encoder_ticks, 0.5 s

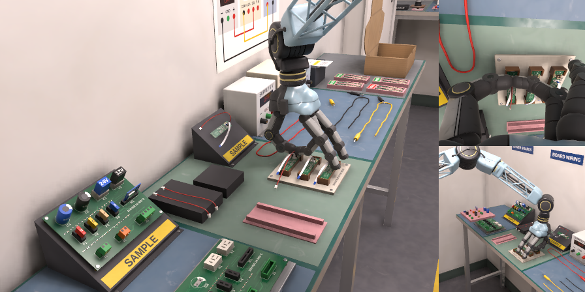R joints -5 68 -43 73 -133 -63 -45, 818 -232 27, -9 6 -99, -100 -1 9, 0, tips 0 -10 155, 30 107 170, 0 8 157, -30 106 171. Torso joints 580. Camera 477 637 507, 49 -75 -44, -85 -52 -5
1988,2823,1562,2875,533,1329,1537,0,0,-10,155,30,107,170,0,8,157,-30,106,171,580

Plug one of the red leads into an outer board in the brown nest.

1986,2819,1561,2879,531,1325,1538,0,0,-13,158,30,118,162,0,11,160,-30,119,162,580
